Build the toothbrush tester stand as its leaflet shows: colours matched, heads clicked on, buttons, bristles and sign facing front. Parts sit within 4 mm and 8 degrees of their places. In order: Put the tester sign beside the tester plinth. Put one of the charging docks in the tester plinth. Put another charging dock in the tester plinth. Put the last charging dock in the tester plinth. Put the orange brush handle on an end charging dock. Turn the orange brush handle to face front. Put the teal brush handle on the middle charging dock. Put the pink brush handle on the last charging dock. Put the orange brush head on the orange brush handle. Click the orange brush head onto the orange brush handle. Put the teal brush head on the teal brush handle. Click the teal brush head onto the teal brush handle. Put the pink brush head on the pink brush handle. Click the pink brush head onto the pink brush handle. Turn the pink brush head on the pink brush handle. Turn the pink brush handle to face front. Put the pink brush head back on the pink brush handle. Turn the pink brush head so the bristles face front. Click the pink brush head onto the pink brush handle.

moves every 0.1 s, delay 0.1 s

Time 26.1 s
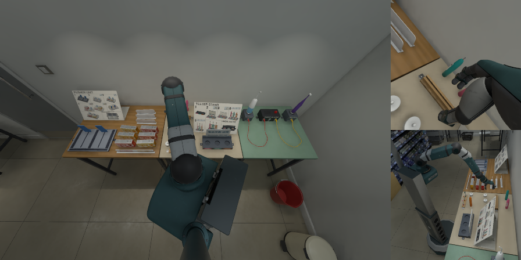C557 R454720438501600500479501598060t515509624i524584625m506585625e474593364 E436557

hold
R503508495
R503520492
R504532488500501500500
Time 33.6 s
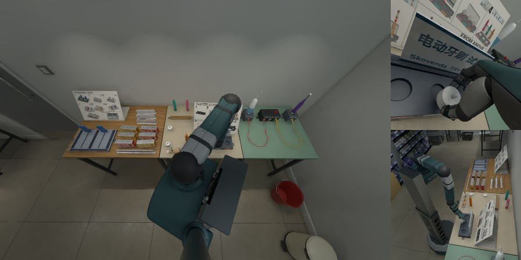C557 R551748377500600500558500582038t515519624i524572626m506572625e537607353 E436557

R546506513500507500500
R541508512500505500500
R528512508500503499500
R514514503
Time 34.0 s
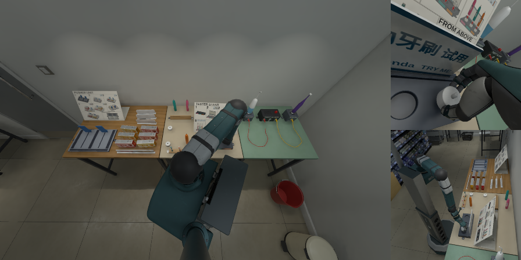C557 R569752382500600500565501576038t515519624i524572626m506572625e544611348 E436557

R505509500
hold
hold
hold
R501500500500502501500
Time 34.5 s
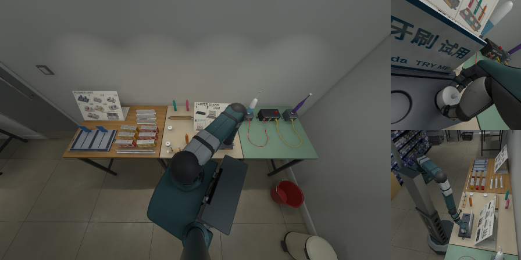C557 R571755383500600500565500576038t515519624i524572626m506572625e546616347 E436557

R501501501500503502500
R501502501500502502500
R500502500500502501500
R500504499
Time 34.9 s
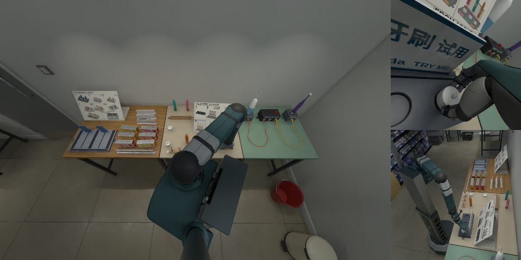C557 R572756383498600500567501574038t515519624i524572626m506572625e546616347 E436557

R500506500500501500500
R500508500
R500509500500500500500
hold
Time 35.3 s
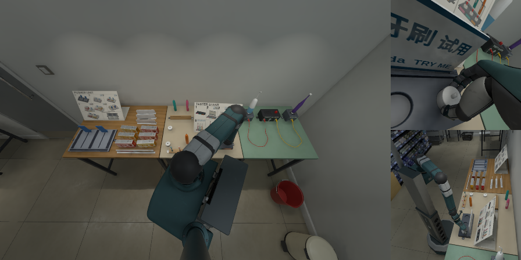C557 R572758383497600500568502573038t516519624i524572626m506572625e546619347 E436557

R500502500
hold
hold
Rt500511498i499495499m500496499
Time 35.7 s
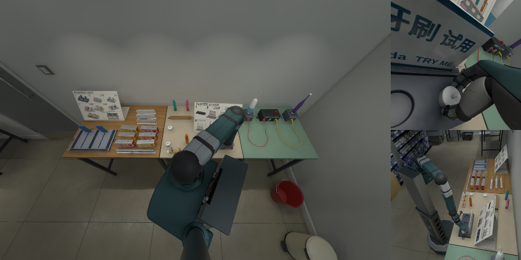C557 R572760383497600500568502573038t516519624i524572626m506572625e546620347 E436557

Rt500504500i500498500m500499500
Rt500499500i500501500m500501500
Rt500497500i500503500m500503500
Rt500495500i500505500m500505500
Rt500493500i500510500m500509500
Rt500496500i500510499m500509500
Ri500509499m500508500
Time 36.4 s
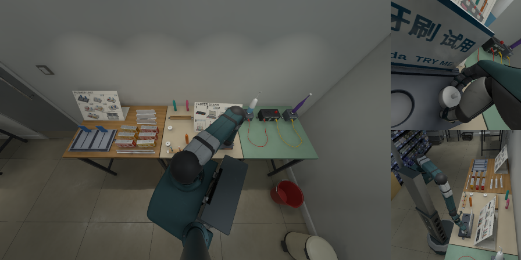C557 R572760383497600500568502573051t516513625i524579626m506579625e546620347 E436557

Rt500501500i500502500
Ri500498500
hold
Rm501500501
Ri500499500
R499498500m501499501
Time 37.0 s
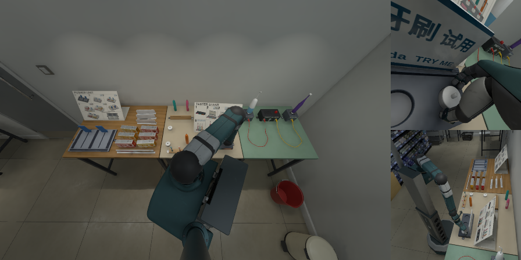C557 R572760383497600500568502573055t515513625i524582625m506584625e546620347 E436557

R499489500
R498479500t500496500i500503501m500502500
R491474498500499500500i500503500m499501499
R482475496500497500500
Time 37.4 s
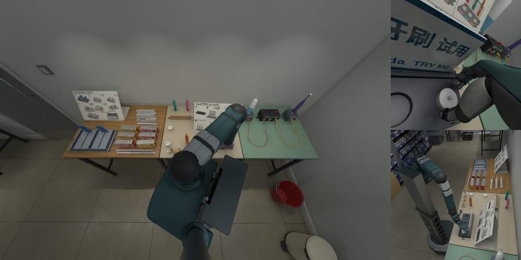C557 R571755383497600500568502573055t515512625i524582625m507583626e546615347 E436557

R470481493500496500500
R461488492500494500500
R456493491500493500500
R454496490499492501500
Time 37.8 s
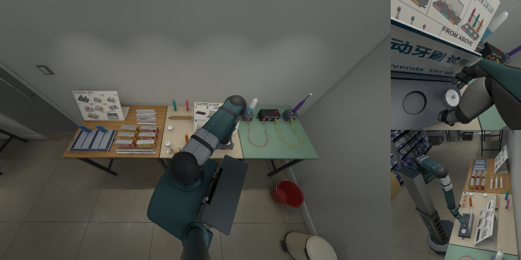C557 R559746380498600501563501577060t515509625i524584625m506584625e542605350 E436557

R453497490499491500500
R453497491500491500500
R452497493500490500500
R452496495500489500500
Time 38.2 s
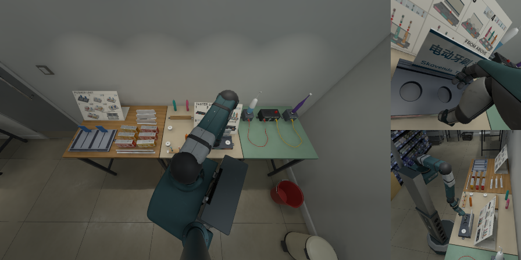C557 R539744375498600500553501585060t515509625i524584625m506584625e533604356 E436557

R452494500500488501500
R452492505500487501500
R454491511500487500500
R456488517500487500500
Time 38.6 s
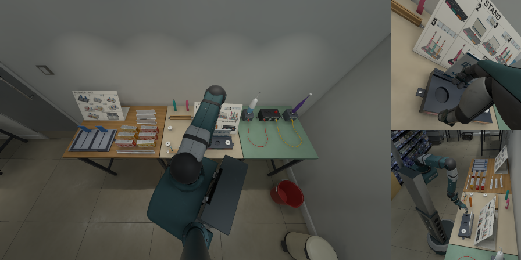C557 R519742375498600500536501593060t515509625i524584625m506584625e519602362 E436557

R461486525500487500500
R466485531500489500500
R470484535500491500500
R472485537500492500500
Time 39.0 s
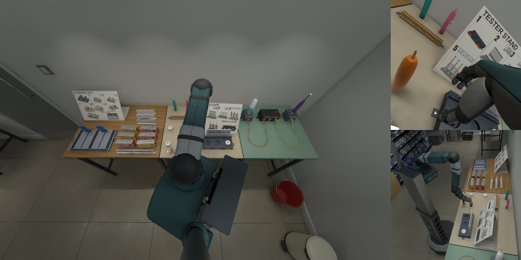C557 R503736385499600499518501598060t515509625i524584625m506584625e504595365 E436557

R471489537500492500500
R468493535501491500500
R465497533501491500500
R462502529500491500500
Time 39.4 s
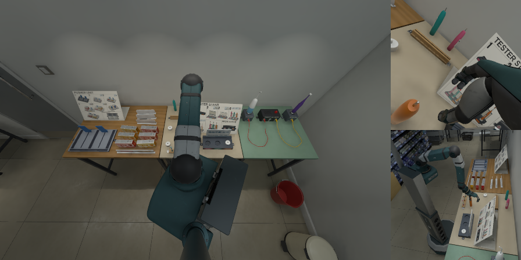C557 R490731401499600499505501600060t515509625i524584625m506584625e493590365 E436557

R460507525500491500500
R459510523501491500500
R458513520501491500500
R458515517501492500500
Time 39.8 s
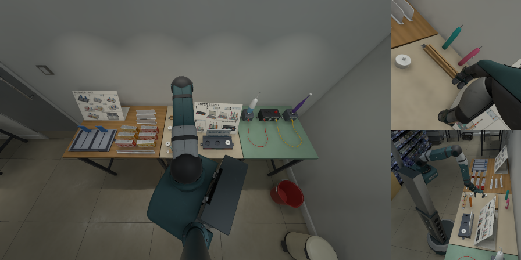C557 R474734413500600499491501600060t515509625i524584625m506584625e482595366 E436557

R458516515500492500500
R457517514500492500500
R457518514501493500500
R458518513501493501500
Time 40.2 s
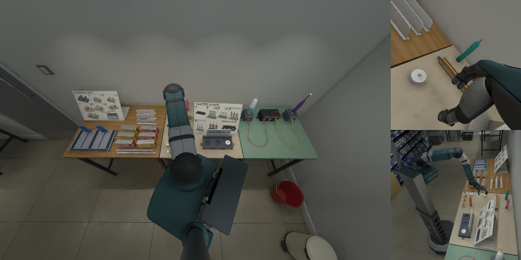C557 R456741420500600499478501598060t515509625i524584625m506584625e471605366 E436557

R461518512501494500500
R465518511501494500500
R475517508501496500500
R486515504
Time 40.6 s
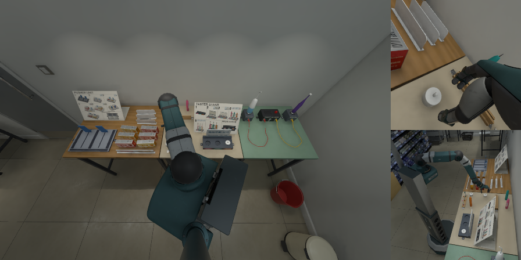C557 R439749426501600500468500595060t515509625i524584625m506584625e463617364 E436557

R494509501
R499503500500500500500
R500500500
hold
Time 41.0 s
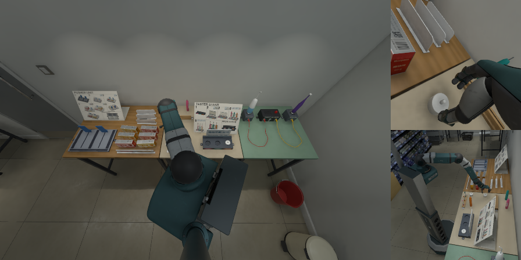C557 R435753427500600500467500594060t515509625i524584625m506584625e462623362 E436557

R500501500
R500507499
R501513499501500500500
R501518499
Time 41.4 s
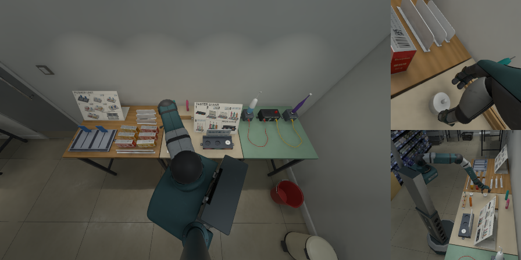C557 R435755427500600500467500594060t515509625i524584625m506584625e462624362 E436557

R500519499
R500517499
R500513500
R501507500
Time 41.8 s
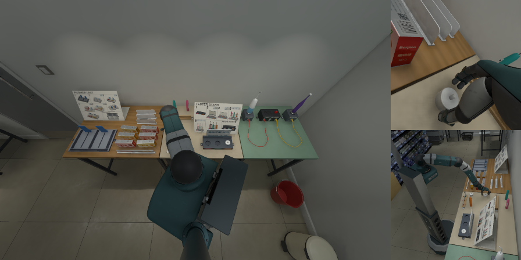C557 R435763427500600500467500594060t515509625i524584625m506584625e463633361 E436557

hold
hold
hold
Rt500505499i500495500m500495500
Rt500505499
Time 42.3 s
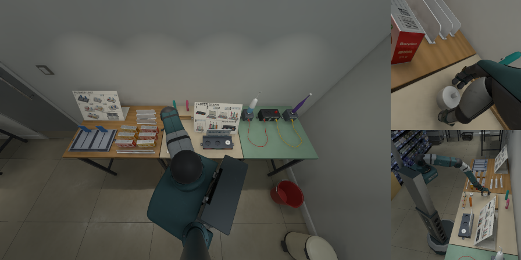C557 R436764427500600500467500594060t515509625i524584625m506584625e463635360 E436557

Rt500505500i500495500
Rt500505500i500495500m500495500
Ri500495500
Rt500504500i500495500m500496500
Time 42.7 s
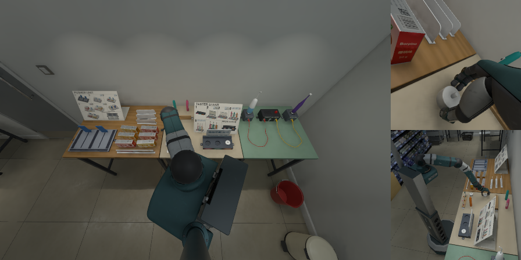C557 R436764427500600501467500594047t516516624i524577625m506578625e463635360 E436557

Rt500504500i500495500m500496500
Ri500495500m500496500
Rt499499500i500501500m500496500
Rt500501500i499500500m501500500
Rt500506499i499498499m500499499
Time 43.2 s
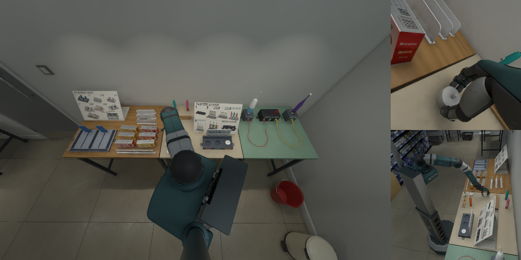C557 R436764427500600501467500594041t515517624i524574625m506573625e463635360 E436557

Rt501512498i499494499m500497499
Rt501514498i500493499m500495499
hold
Ri500493499m500494499
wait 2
R501489499
R504478498500501500500
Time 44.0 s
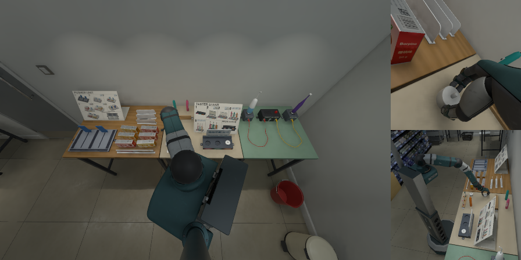C557 R436764427500600501467500594038t516520624i524573625m507573625e463635360 E436557

R512473495500502500500
R521473492500503500500
R530477488500505500500
R538481486499507500500
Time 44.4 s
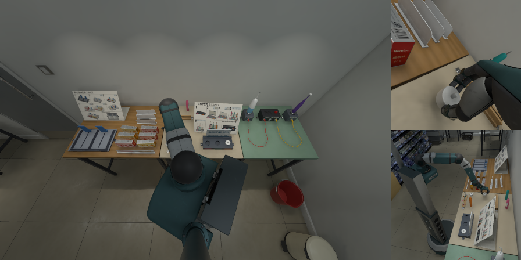C557 R441754425500600501469499595038t516520624i524573625m507573625e464621363 E436557

R542485484499507500500
R544489483500508500500
R545491483500508500500
R545492482499508499500
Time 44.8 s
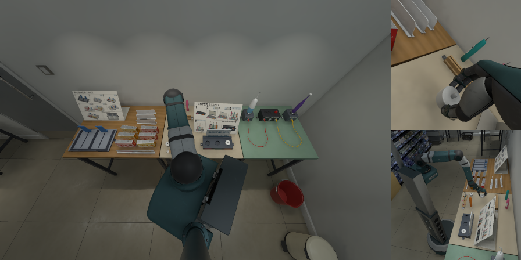C557 R458747418499600501480499598038t516520624i524573625m507573625e473610366 E436557

R545494481499509499500
R545495480500509500500
R544496478500509500500
R543497476499509500500
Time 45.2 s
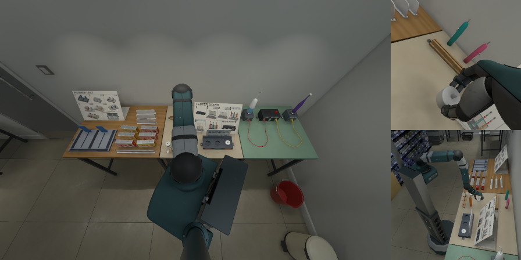C557 R477744409500600501493499600038t516520624i524573625m507573625e484604367 E436557

R541500473499509500500
R539504469500509500500
R535507466500509500500
R532510464500509500500
